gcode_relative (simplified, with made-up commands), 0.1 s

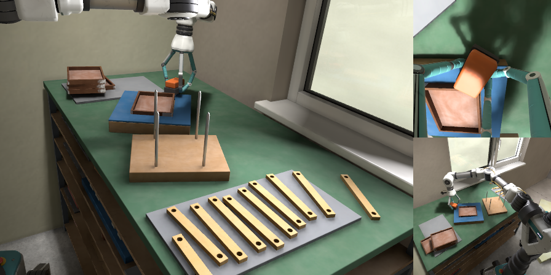R 448 -631 861, -8 8 -99, -62 -78 -1, 36, tips 0 -41 199, 7 15 194, -3 16 193. Base. Camera -808 -497 1290, 88 -18 -44, -16 -98 8

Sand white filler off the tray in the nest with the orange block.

G91 G1 X4.9 Y0.7 Z0.0 A0.0 B0.0 C0.0 S21.4
